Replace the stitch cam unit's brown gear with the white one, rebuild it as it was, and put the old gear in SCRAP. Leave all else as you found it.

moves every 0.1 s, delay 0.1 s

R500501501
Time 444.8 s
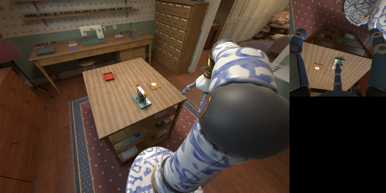C546 R565600343500600501404500472142t500418647i571541647m429541647e527532274

B502497500
B508491500
B516481500
R501502504 B524472500
B533464499
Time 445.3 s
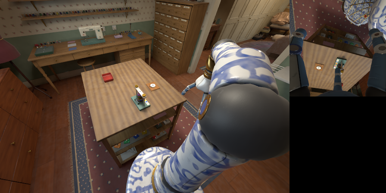C546 R565601342500600501404501472142t500418647i571541647m429541647e528532272

B540459499
B543454499
B542450500
B541449500
B541450501
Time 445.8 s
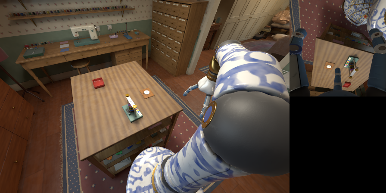C547 R566601338500600501404500472142t500418647i571541647m429541647e527532263

B539453500
B534458500
B529465500
B523473500
B515482500
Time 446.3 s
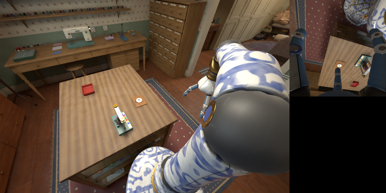C547 R566601338500600501404500472142t500418647i571541647m429541647e528532264

B507492500
hold
hold
hold
hold
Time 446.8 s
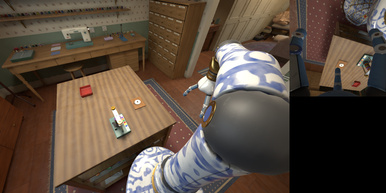C547 R566601338500600501404500472142t500418647i571541647m429541647e529532266

hold
hold
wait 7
R493501500500504500500t500504500i496498500m504498500
R484501500500508500500t500510500i492495500m508495500
R473501500500514500500t500512500i490494500m510494500
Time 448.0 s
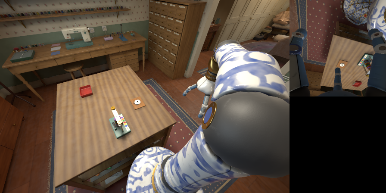C547 R564601338500600501403500476142t500420647i568540647m432540647e529532265

R465501500500518500500t500510500i491495500m509495500
R461501500500520500500t500507500i491495500m509495500
R460501500500521501500t500506500i491495500m509495500
R460501500500521501500t500505500i491495500m509495500
R460501501500521501500t500506500i491495500m509495500
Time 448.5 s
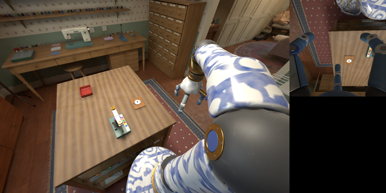C547 R543601338501600501401500513108t500436647i553530647m447530647e527532258

R460501500500521501500t500507500i491495500m509495500
R461501500499521501500t500508500i491494500m509495500
R460501500499521501500t500508499i490494499m510494499
R459502501500521501500t500508499i490494495m510494495
R460502501500521500500t500508500i490494491m510494491
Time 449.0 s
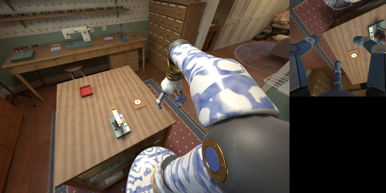C547 R522601339500600501413500550078t500447646i539522646m461522646e526532257

R461501500500521500500t500508500i489494487m511494487
R461501500500521501500t500511495i490494490m510494490
R460501500500521501500t500512491i492496494m508495494
R460501501500521501500t500512488i497498498m503498498
R461501501500521501500t500512490i497499499m503499499
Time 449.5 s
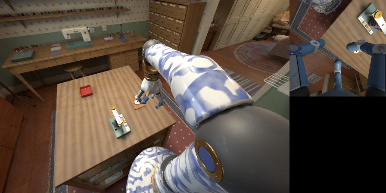C547 R503601339501600500435500576048t500462640i525514633m475514633e524532260

R460501500501521501500t500509496i499500500m501500500
R460501500501521501500t500507501i489494495m511494495
R460501501500521501500t500493505i499499500m501499500
R460502501500521501500t500497499
R461504501500522500500t500499497
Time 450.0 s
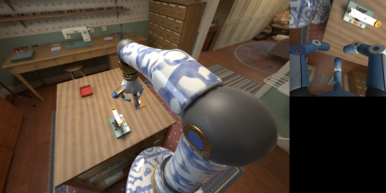C547 R479601339500600500472500596037t500468637i521512632m479512632e521532270

R462507500500523500500t500504496
R463513500500526501500
R465519500501528501500
R472526501501528501500t500502500
R478533501500528501500
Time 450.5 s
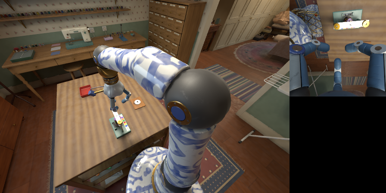C547 R461608339501600500519500598038t500472633i523513632m477513632e517533282

R486538500500527501500t500501500
R491539500501525500500
R497539500501522500500
R499538500500520501500
R501532500500516501500
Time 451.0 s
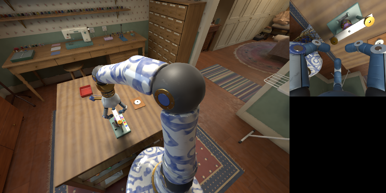C547 R456628339500600500558500581037t500473633i523513632m477513632e513536290

R501523500501512500500
R500512500501506500500
hold
hold
hold
R504506497
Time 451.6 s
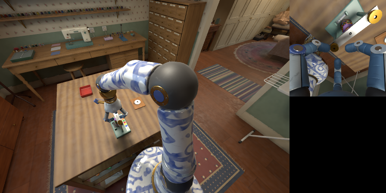C547 R456634339500600500567500574037t500473633i523513632m477513632e511536291

R507511494
R509518492
R508523493
R506523495
R502518498
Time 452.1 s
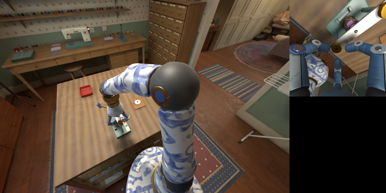C547 R459641336500600500567500574037t500473633i523513632m477513632e512536291

R500510500
R500504500
hold
Rt500503500i498499500m502499500
Rt500505500i496498500m504498500
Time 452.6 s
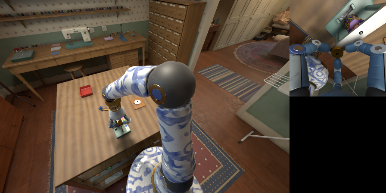C547 R460645336500600500567500574037t500473633i523513632m477513632e511537293

hold
Rt500504500i496498500m504498500
Rt500503500i496498500m504498500
Rt500503500i496498500m504498500
Rt500498500i496497500m504497500
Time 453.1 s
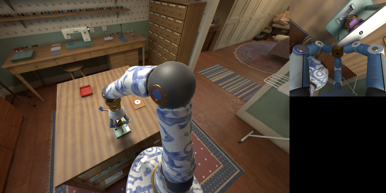C547 R460645336500600500567500574026t500479633i518511632m482511632e511537293

Rt500499500i500499500m500499500
Rt500505496i493496495m507496495
Rt500512493i486492489m514492489
Rt500515491i481489485m519490485
Rm517490486
Rt500509495i486492491m513492491
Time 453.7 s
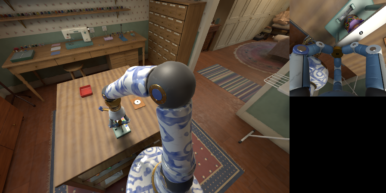C547 R460645336500600500567500574021t500480632i516509632m485509631e511537293

Ri487493491m512493492
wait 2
R500501500500495500500
R500501500500488500500
R500501500500480500500
R500501500500473500500
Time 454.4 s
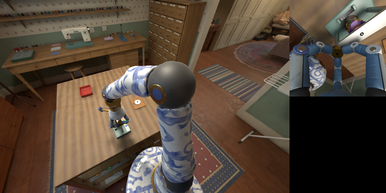C547 R460645336500600500561500579021t500481632i516509632m485509632e511537293

R500501500500466500500
R500501500500460500500e507500503
R500501500500457500500t500510494i485492490m514492490
R500501500500460500500t500511493i483491488m516491488
R500501500499475500500t500513492i482490486m517490487
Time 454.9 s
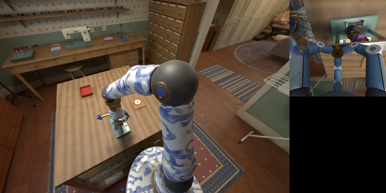C547 R460645336500600501494499600021t500481632i516509632m485509632e513537295

hold
R500501500500498500500
hold
R500501500500496500500t500512493i483491488m516490488
R500501500500477500500t500511493i484492488m515491489
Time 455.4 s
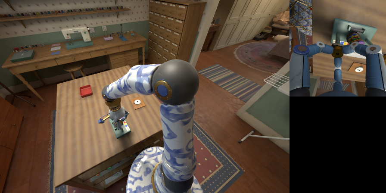C547 R460645336500600501479499598021t500481632i516509632m485509632e513537295

R501501500500456500500t500510494i485492490m514492490
R501501500500444500500t500508495i487494491m512493492
R501501500499442500500t500509495i486493491m513492491
R501500500499442500500m512492491
R501501500500442500500e509501508
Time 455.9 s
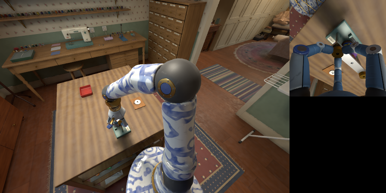C547 R460645336500600501418499558021t500481632i516509632m485509632e516538297

R501501500500442500500t500508495
R501501500500442500500
R501501500500442500500
R501501500500442500500
R501501501500442499500e513507514
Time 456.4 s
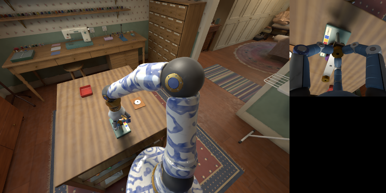C547 R460645336499600500415500448021t500481632i516510632m485509632e521540303

R502501501500442499500
R501501501500443500500
R501501501500441500500t500506497i490494494m510494494
R501501501500441500500t500502499i496498498m504498498
R501501501500445500500t500499500i501500500m501500500
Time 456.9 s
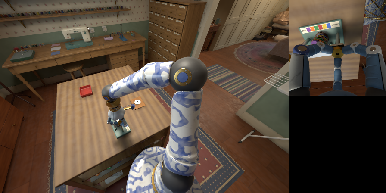C547 R460645336500600501493501400021t500481632i515510632m484509632e527543311

R501501501500466500500t500498500m499501500
R501501501500487500500t500498500i502500500
Rt500497500i503501500m499501499
Ri503501500m499501499
Rm499502499
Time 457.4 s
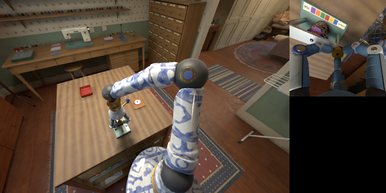C547 R460645336499600501544501410026t500478632i517511632m481510633e531547316

R500501500500504500500
R500501500500524500500
R500501500500547500500
R499501499500558500500m500499500
R499501500500560500500
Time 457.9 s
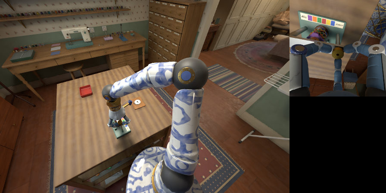C547 R460645336500600501511501401030t500477632i520512633m480512632e528544312

R500501500500560500500i501500500m499500501e488491483
R500501500500561500500
R500501500500560500500
R500501500500560500500t500499500
R500501500500561500500
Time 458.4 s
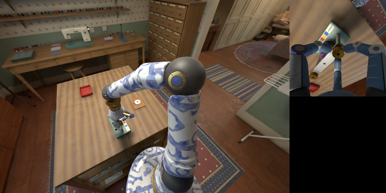C547 R460645336500600500416500445031t500477632i520512633m480512633e521540303

R500501500500561500500
R500501500501560500500
R500501500501560500500
R500501499500560500500
R500501500500561500500
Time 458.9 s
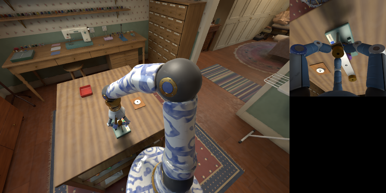C547 R460645336500600501413499549032t500476632i520512633m480512633e516538297

R500501500500561500500
R500501500500561500500
R500501500501561500500
R500501500501560500500
R500501500500560500500
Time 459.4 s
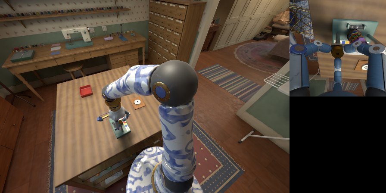C547 R460645336500600500505500600032t500476632i520512633m480512633e512537294

R500501500500560500500
R500501500501561500500e499499496
R500501500501561500500
R501501500500560500500
R500501500500560500500t500503501i498499500m502499500
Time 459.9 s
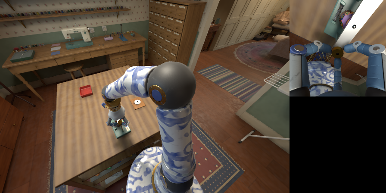C547 R460645336500600501595500530032t500476632i520512633m480512633e510537292

R500501500501560500500t500505501i496497500m504497500
R500501500501557500500t500505500
R500501500500537500500t500504500i496497500m504497500
Rt500499500i498499500m500500499
R500501500500502500500t500503498i495498497m505497497
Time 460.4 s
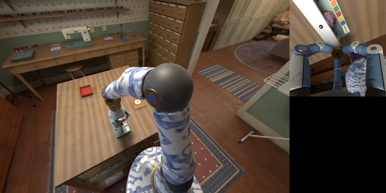C547 R460645336500600500586500448024t500480633i517509633m482510633e509536290

Rt500506495i490495493m511494493
Rt500508495i488495492m512492492
Rt500506497i491496495m509494494
Rt500505497
R500500500500487500500i492496495
R500500500500464500500
R500501500500446500500
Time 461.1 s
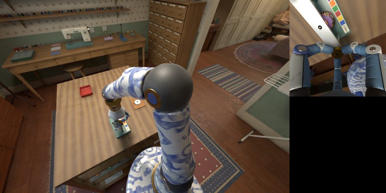C547 R460645336500600500591500458022t500481632i516509632m483509632e509536290

R500501500500440500500i491495494m510494493
R500500500500439500500t500507496i490495493m511494492
R500500500500439500500t500508495i489494492m512493491
R501500500500439500500i488494492m513493491
R501500500499439500500e507500505
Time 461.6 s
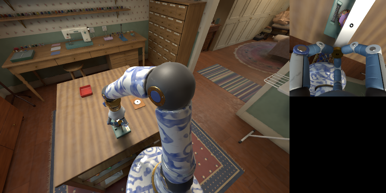C547 R460645336500600501586500552022t500481632i516508632m483509632e510537291

R501500500499440500500
R501500500500440500500
R501500499500439500500
R501500500500439500500
R501500500500439500500
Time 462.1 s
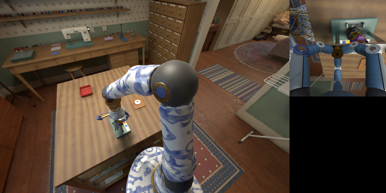C547 R460645336499600501493499600021t500481632i516508632m484510632e513537294

R501500500500440500500e508501506
R501500500500439500500
R501500500500440500500m511492492
R501500500500440500500
R501500501500440499500
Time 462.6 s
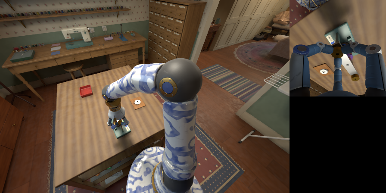C547 R460645336499600501408499538021t500481632i516508632m484510632e516538298

R501500501500439499500
R501500501500439500500e512504512
R501500501499439500500
R501500501500439500500
R501500501500439500500
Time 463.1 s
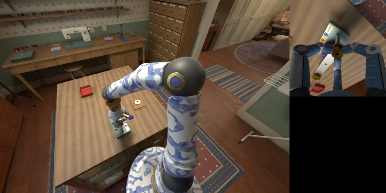C547 R460645336500600500432500427021t500481632i516509632m484509632e522541305

R501500501500440500500
R500500501500439500500t500504498i494497496m507496496
R500500501500439500500t500499500i500499500m501500500
R500500501500453500500i501500500m500501500e515513519
R500501501500476500500t500498500i501501500m499501500
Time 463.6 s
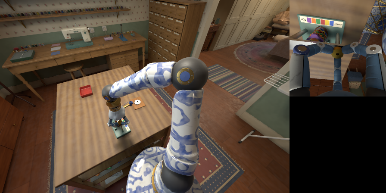C547 R460645336500600501524501403023t500481632i516509632m483510633e528545313

Rt500498499i502501499m499501499
R500501500t500497500i502501500m499501499
Ri502501500m499501499
hold
hold
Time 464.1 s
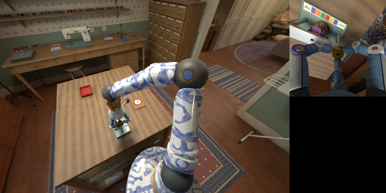C547 R460644336500600501544501410030t500477632i519511632m480512632e531547316

R500502499i501501500
Ri501501500
Ri501501500
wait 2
R500501500500524500500
R500502500500549500500
